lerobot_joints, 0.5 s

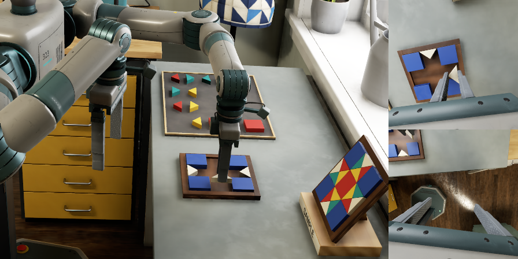R joints 108 69 -72 132 -61 110 -111, 380 -353 227, 0 0 -100, 0 -100 0, 128. L joints 95 -1 -94 73 96 -88 84, 625 -115 56, -1 1 -100, 18 -98 -1, 27. Torso joints 637. Camera 706 -1547 967, -10 87 -48, 98 16 8
{"right_j1.pos": 107.8, "right_j2.pos": 69.3, "right_j3.pos": -72.2, "right_j4.pos": 132.1, "right_j5.pos": -60.9, "right_j6.pos": 110.3, "right_j7.pos": -110.8, "right_grip.pos": 100, "left_j1.pos": 94.9, "left_j2.pos": -0.9, "left_j3.pos": -93.6, "left_j4.pos": 73.1, "left_j5.pos": 95.8, "left_j6.pos": -88.1, "left_j7.pos": 84.2, "left_grip.pos": 21, "t1.pos": 636.9}

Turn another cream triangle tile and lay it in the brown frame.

{"right_j1.pos": 107.8, "right_j2.pos": 69.3, "right_j3.pos": -72.2, "right_j4.pos": 132.1, "right_j5.pos": -60.9, "right_j6.pos": 110.3, "right_j7.pos": -110.9, "right_grip.pos": 100, "left_j1.pos": 94.4, "left_j2.pos": -1.5, "left_j3.pos": -93.8, "left_j4.pos": 72.4, "left_j5.pos": 95.3, "left_j6.pos": -87.5, "left_j7.pos": 86.3, "left_grip.pos": 17, "t1.pos": 636.9}
